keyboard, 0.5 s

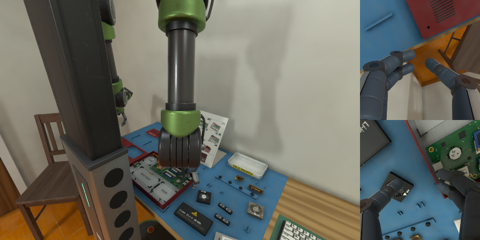R 46 585 601, 0 100 0, -42 0 91, 53, tips 0 -36 146, 12 35 147, -12 35 147. L -449 544 1135, 0 100 0, -95 0 -31, 15, tips 0 16 146, 12 -16 147, -12 -16 146. Base. Camera 652, 0 41 91, 100 0 0

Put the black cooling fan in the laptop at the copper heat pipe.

R> d50 f13 s31 e31 L> x1
